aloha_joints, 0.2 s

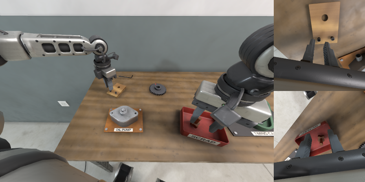R joints 116 40 -100 129 -71 83 -79, 306 -114 951, 0 0 -100, 26 96 0, 40. L joints 106 60 -111 105 -84 81 18, 431 288 876, 0 0 -100, -43 -90 0, 22. Torso joints 333. Base. Head 19 44. Camera 118 26 1210, 68 23 -70, 32 -95 0
[1.855, 1.044, -1.939, 1.840, -1.462, 1.419, 0.314, 0.20, 2.021, 0.700, -1.751, 2.256, -1.231, 1.447, -1.371, 0.37, 0.333, 0.000, 0.000, 0.000, 0.326, 0.769]

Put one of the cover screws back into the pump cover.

[1.852, 1.043, -1.939, 1.838, -1.464, 1.416, 0.309, 0.20, 2.020, 0.698, -1.751, 2.255, -1.231, 1.447, -1.370, 0.37, 0.333, 0.000, 0.000, 0.000, 0.325, 0.769]
